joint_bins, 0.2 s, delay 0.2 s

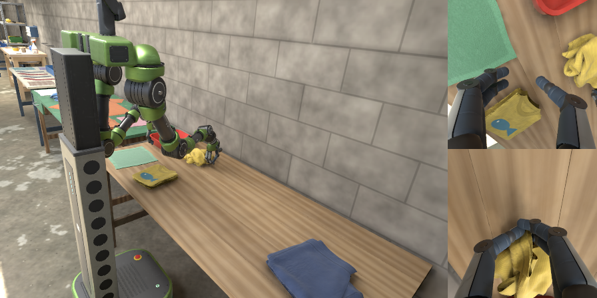R joints -28 28 65 -19 -57 -150, 641 46 46, 0 0 -100, -100 -7 0, 0, tips 0 -4 141, 12 0 142, -12 8 145. L joints 29 -17 135 38 -85 127, 394 308 149, 17 1 -98, 86 -50 15, 45, tips 0 31 146, 12 -30 147, -12 -30 147. Torso joints 661. Base. Camera -395 -1241 850, 61 69 -39, 77 -63 7

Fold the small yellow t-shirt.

132 122 150 124 114 132 0 128 128 128 128 128 128 128 128 128 128 128 128 128 128 128 90 128 128 128 128 128 128 128 128 128 128 128 128 128
